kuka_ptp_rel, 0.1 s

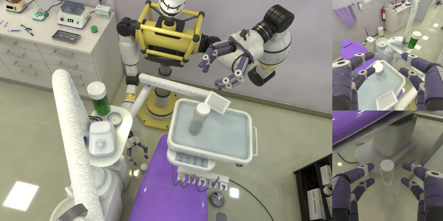R joints 9 -7 -4 66 46 -39 21, 766 -31 263, 58 58 -57, 71 -70 0, 92, tips 29 -57 235, 29 61 235, -29 61 235, -29 -61 235. L joints 110 38 -38 78 -87 101 -88, 736 316 1507, 56 -58 -59, -73 -68 -2, 89, tips 29 58 234, 29 -57 234, -29 -57 234, -29 58 234. Torso joints 491. Camera 1407 196 2167, -55 -5 -84, -22 97 9

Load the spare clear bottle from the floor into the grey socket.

R: PTP_REL {A1 1.29, A2 -0.23, A3 -0.15, A4 -3.09, A5 1.69, A6 1.46, A7 -1.97}
R: GRIP(86.0)
R: SET_thumb({thumb_x 0.0, thumb_y 1.0, thumb_z 0.1})
R: SET_index({index_x 0.0, index_y -1.8, index_z 0.0})
R: SET_middle({middle_x 0.0, middle_y -1.8, middle_z 0.0})
R: SET_ring({ring_x 0.0, ring_y 1.8, ring_z 0.0})
